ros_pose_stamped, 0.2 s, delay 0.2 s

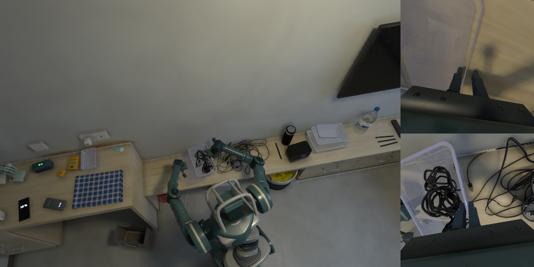R 548 -173 135, 16 23 -96, -20 -95 -25, 8. L 620 66 29, 15 -4 -99, 24 97 -1, 22. Base. Camera -224 236 1998, 46 -21 -86, -51 -86 -7
right_pose: {position: {x: 0.5478, y: -0.1731, z: 0.1348}, orientation: {x: -0.984, y: 0.111, z: -0.065, w: 0.122}}
right_gripper: {position: 0.0079}
left_pose: {position: {x: 0.6205, y: 0.0664, z: 0.0292}, orientation: {x: 0.123, y: 0.989, z: -0.012, w: 0.077}}
left_gripper: {position: 0.0223}
base: {forward: 0.0000, left: 0.0000, turn_left: 0.000}

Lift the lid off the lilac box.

right_pose: {position: {x: 0.5477, y: -0.1729, z: 0.1358}, orientation: {x: -0.984, y: 0.111, z: -0.065, w: 0.125}}
right_gripper: {position: 0.0052}
left_pose: {position: {x: 0.6222, y: 0.0665, z: 0.0219}, orientation: {x: 0.122, y: 0.989, z: -0.011, w: 0.078}}
base: {forward: 0.0001, left: 0.0000, turn_left: 0.000}
